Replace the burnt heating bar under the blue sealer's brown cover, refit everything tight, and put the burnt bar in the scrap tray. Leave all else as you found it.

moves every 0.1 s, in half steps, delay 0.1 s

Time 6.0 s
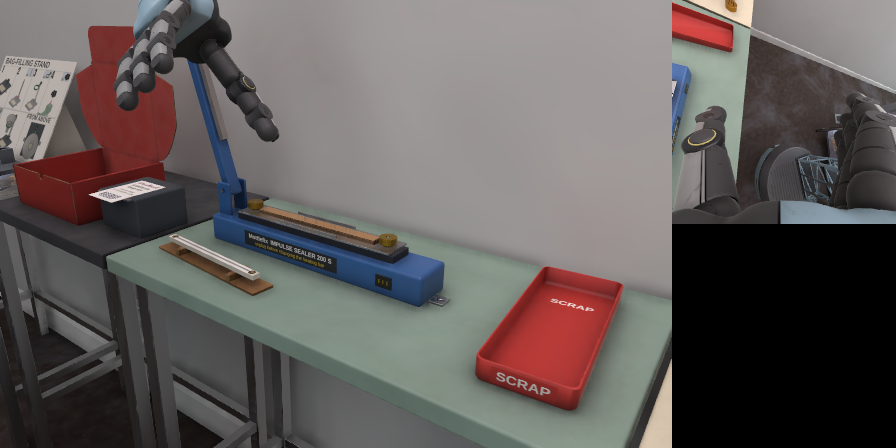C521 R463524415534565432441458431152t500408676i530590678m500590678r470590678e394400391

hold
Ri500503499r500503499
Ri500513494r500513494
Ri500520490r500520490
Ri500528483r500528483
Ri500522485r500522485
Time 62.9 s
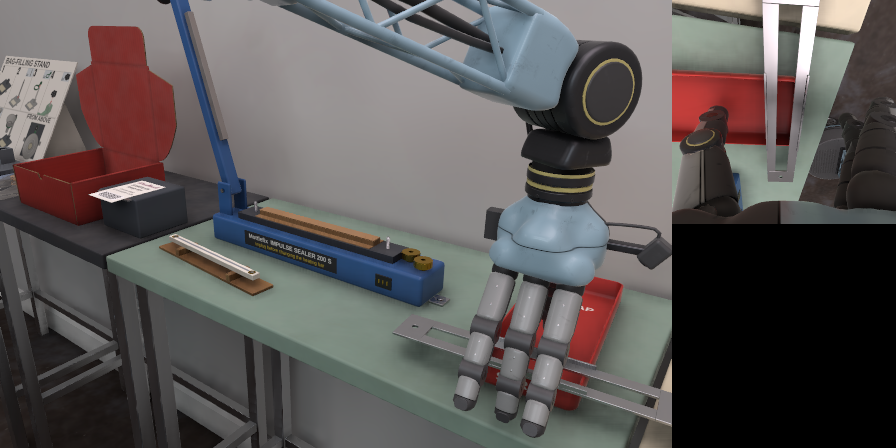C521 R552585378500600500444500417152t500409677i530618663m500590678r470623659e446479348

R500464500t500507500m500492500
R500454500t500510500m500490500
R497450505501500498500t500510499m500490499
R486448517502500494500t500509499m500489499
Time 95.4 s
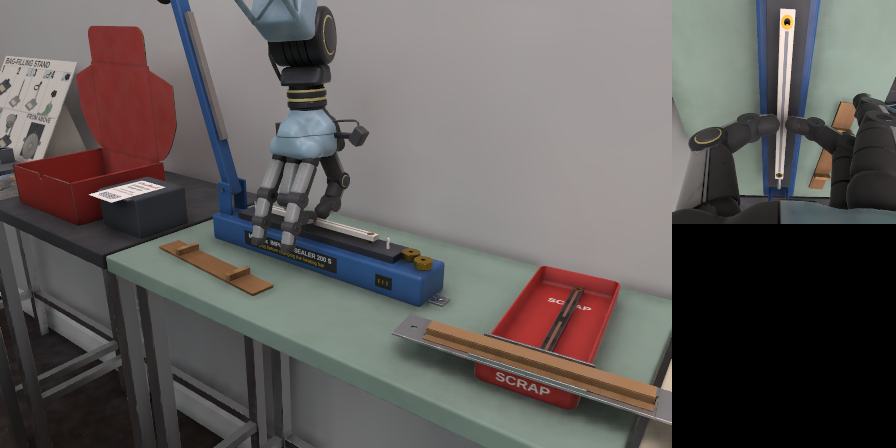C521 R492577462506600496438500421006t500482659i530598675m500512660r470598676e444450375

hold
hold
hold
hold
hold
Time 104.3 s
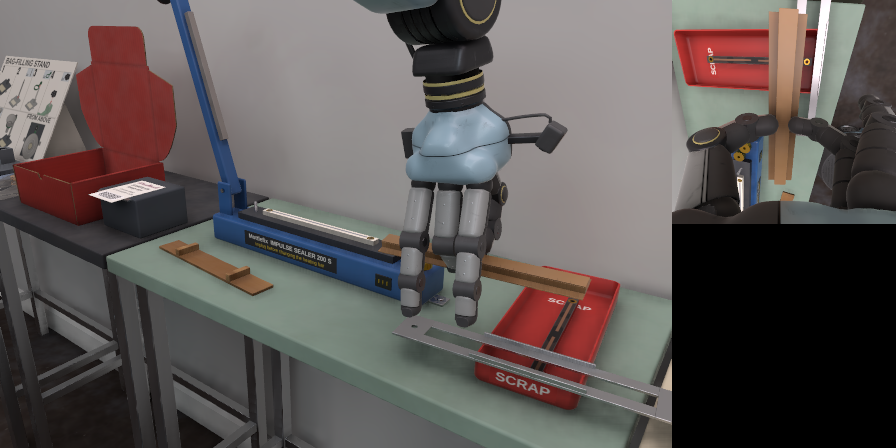C521 R537564398522597505444517419011t500481658i530602673m500515660r470601674e432455336

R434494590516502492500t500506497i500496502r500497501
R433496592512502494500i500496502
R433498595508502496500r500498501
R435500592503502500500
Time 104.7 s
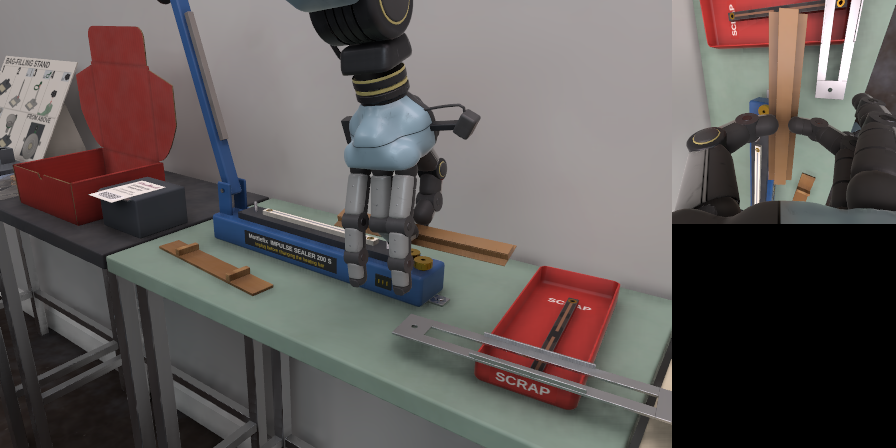C521 R522563420529595515444529422011t500481658i530596676m500515660r470596676e427444338

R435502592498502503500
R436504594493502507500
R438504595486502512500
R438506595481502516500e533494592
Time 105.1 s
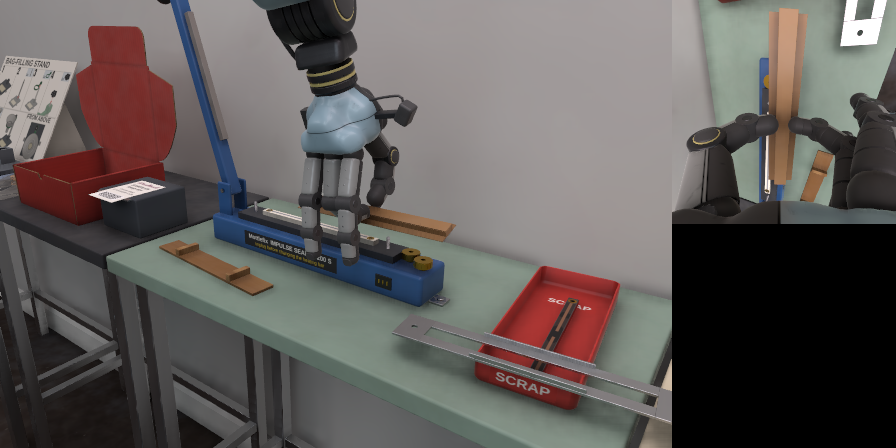C521 R508564439525596510442523422011t500481658i530595676m500516660r470595676e431437353

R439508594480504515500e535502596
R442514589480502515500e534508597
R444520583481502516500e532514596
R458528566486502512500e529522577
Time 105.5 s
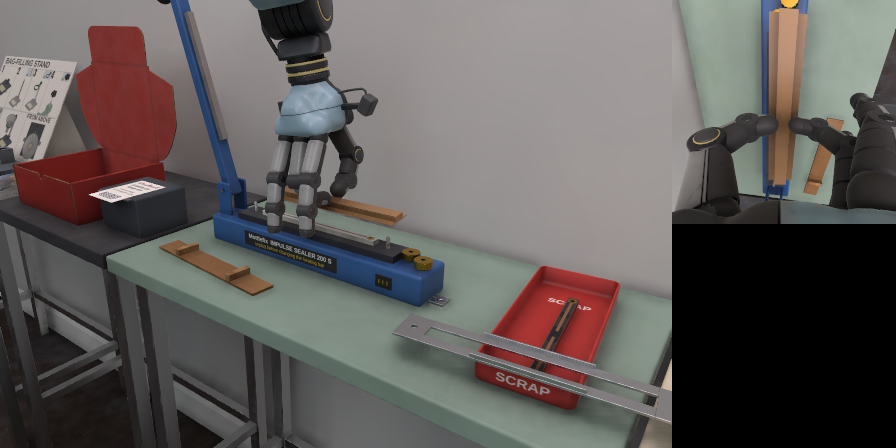C521 R496566457514599496439505421011t500481658i530595676m500516660r470595676e438439373

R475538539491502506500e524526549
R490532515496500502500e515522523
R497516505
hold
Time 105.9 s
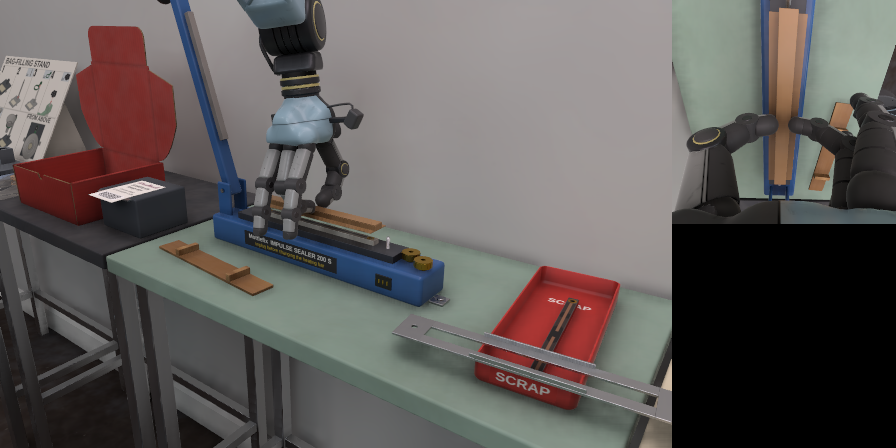C521 R492572462511599491438500421011t500481658i530595676m500516660r470595676e441442380

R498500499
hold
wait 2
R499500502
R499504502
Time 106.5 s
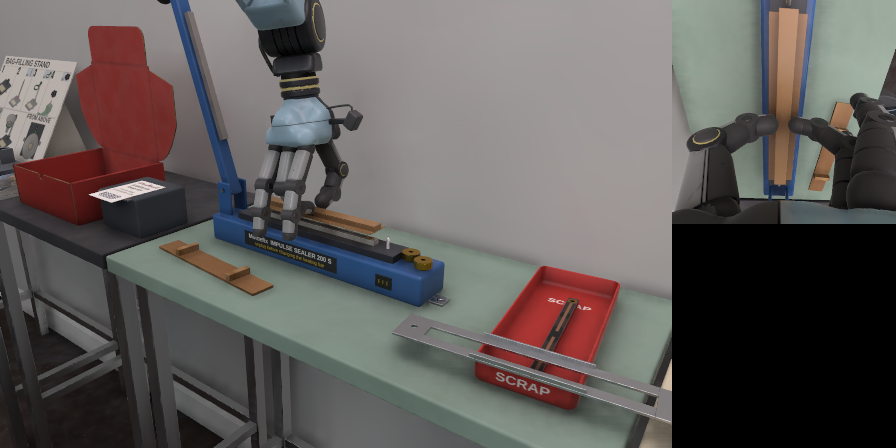C521 R492573462511599492438500421011t500481658i530595676m500516660r470595676e441443380

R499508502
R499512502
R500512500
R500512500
